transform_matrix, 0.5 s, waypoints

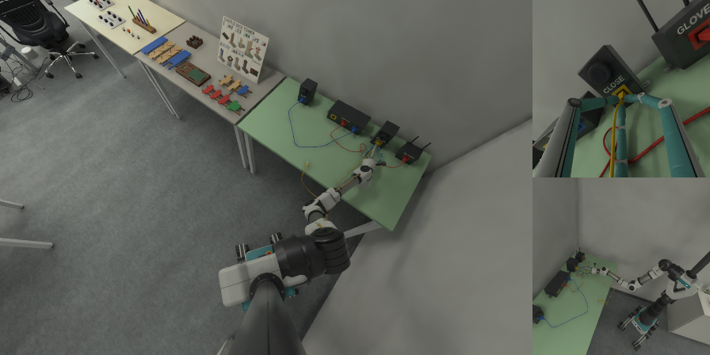R 496 -867 43, 68 -72 -14, -32 -13 -94, 11, tips 0 -11 199, 11 6 200, -9 7 200. Base. Camera 46 -26 1099, 38 -11 -92, -28 -96 0
matrix: -0.657 -0.322 0.681 0.496 -0.683 -0.127 -0.719 -0.867 0.318 -0.938 -0.137 0.043; gripper: 0.011; thumb: 0.000 -0.011 0.199; index: 0.011 0.006 0.200; middle: -0.009 0.007 0.200
base: 0.000 0.000 0.000

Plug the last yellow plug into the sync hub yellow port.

matrix: -0.658 -0.322 0.681 0.492 -0.683 -0.127 -0.719 -0.862 0.318 -0.938 -0.137 0.047; gripper: 0.023; thumb: 0.000 -0.019 0.199; index: 0.015 0.009 0.200; middle: -0.015 0.009 0.200
